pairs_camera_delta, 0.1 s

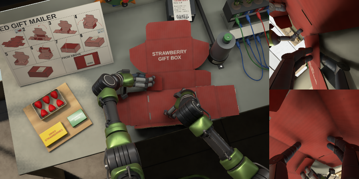R 161 62 1390, -29 17 94, -48 82 -30, 70, tips 0 -44 146, 12 43 146, -12 42 146. L 69 -44 1408, 93 -2 36, -34 -38 86, 9, tips 0 15 143, 12 -12 145, -12 -10 144. Base. Camera 2168, 0 -30 -95

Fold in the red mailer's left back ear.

R: position x=+2 y=+3 z=+10 rotation rx=-0.6 ry=-0.1 rz=-0.1 grip=-1 thumb thumb_x=+0 thumb_y=-3 thumb_z=+1 index index_x=+0 index_y=-9 index_z=+0 middle middle_x=+0 middle_y=+0 middle_z=+0 | L: position x=+0 y=-1 z=+2 rotation rx=-0.1 ry=+0.0 rz=+0.0 grip=-9 thumb thumb_x=+0 thumb_y=-5 thumb_z=-1 index index_x=+0 index_y=+5 index_z=-1 middle middle_x=+0 middle_y=+2 middle_z=-1 | base forward=+0 left=+0 turn_left=+0.0
